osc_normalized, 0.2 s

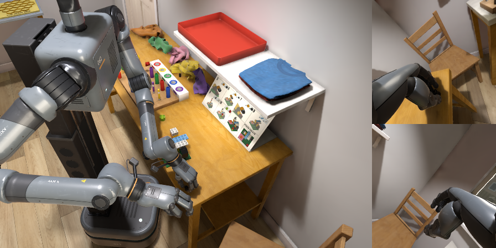R 419 -413 297, 47 -6 -88, 87 -15 47, 44, tips 17 16 124, 26 77 125, 6 77 125, -13 40 67. L 419 -177 25, 1 0 -100, -91 41 -1, 17, tips 17 -31 124, 25 -64 124, 6 -63 125, -13 -40 67. Base. Camera 465 -776 1045, -5 69 -72, 100 8 1

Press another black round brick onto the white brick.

[0.000, 0.000, 0.000, 0.000, 0.000, 0.000, 0.07, 0.000, 0.000, 0.000, 0.000, 0.000, 0.000, 0.000, 0.000, 0.000, 0.000, 0.000, 0.000, 0.000, 0.000, 0.000, 0.000, 0.000, 0.000, 0.83, -0.006, -0.014, 0.000, -0.001, 0.012, 0.000, 0.000, 0.015, 0.000, 0.000, 0.000, 0.000, 0.000, 0.000, 0.000]
